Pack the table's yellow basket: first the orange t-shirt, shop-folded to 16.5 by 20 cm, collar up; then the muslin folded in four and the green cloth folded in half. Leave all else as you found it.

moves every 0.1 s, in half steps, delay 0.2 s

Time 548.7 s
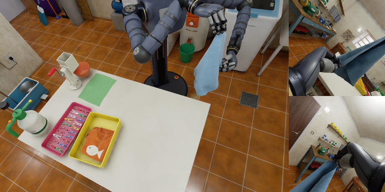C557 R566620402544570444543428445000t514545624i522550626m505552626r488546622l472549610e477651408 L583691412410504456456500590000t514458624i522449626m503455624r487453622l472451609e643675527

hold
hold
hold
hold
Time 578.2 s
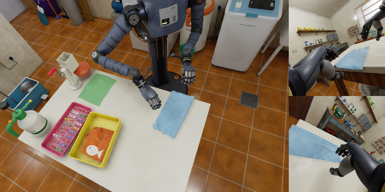C557 R490725382516595473559469426057t515511624i521583625m504582625r487583622l473585609e400696458 L539734420476565427485571568058t515489624i521417625m504417626r488416621l472415609e582729544

R534496560479520494500 L525508493487526494500
R535500559479520494500 L525510493487524494500
R536502555479520494500 L521510494487524494500
R536506553479520494500 L519510493489524497500
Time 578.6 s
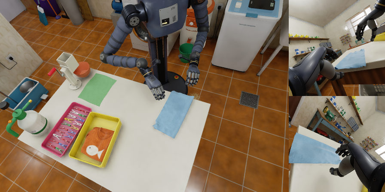C557 R497724395516589457546454424057t515511624i521583625m504583625r487583622l473585609e410713474 L544736418465559427501578563058t515489624i521417625m504417626r488416621l472415609e591727542

R537510551479520494500 L517510491489522497500
R537514549479520494500e576536607 L516510490489522495500
R538518547479520494500e576522607 L514508490491520495500
R539522545479520494500e575512598 L514510488491520495500
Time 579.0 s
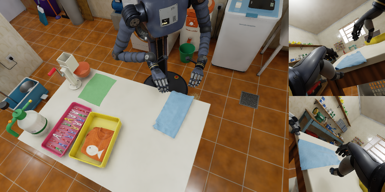C557 R505725406513580442532441426057t515511624i521583625m504583625r487583622l473585609e427724496 L547738416454554429514583554058t515489624i521417625m504417626r488416621l472415609e594726538

R540526541478520496500e559506568 L510510486490520497500
R538528534478520496500e541504531 L508510486490518497500
R536528527477520493500e531508501 L509512484493516496500
R532532520477520493500e529512482 L510516482493516496500
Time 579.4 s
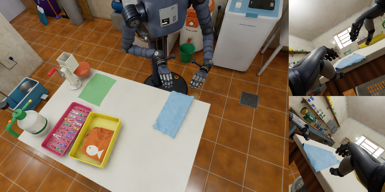C557 R514729415507570429518429432057t515511624i521583625m504583625r487583622l473585609e440726511 L550740414445550433524586545058t515489624i521417625m504417626r488416621l472415609e596726531

R529536509479520494500e529516461 L508518475493514496500
R523544494480520492500e527518439 L505520464494512498500
R515550479481518492500e528516435 L499522456494510498500
R505552470485514495500e528512450 L492524450497508497500
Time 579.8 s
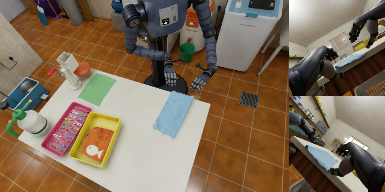C557 R520736418498557418504418443057t515511624i521583625m504583625r487583622l473585609e446729503 L551743410440548436531588537058t515489624i521417625m504417626r488416621l472415609e596725521

R501546469490510497500 L489520453
R499534477494506498500 L491514466500502500500
R498520485496504499500 L496508480500502500500
hold
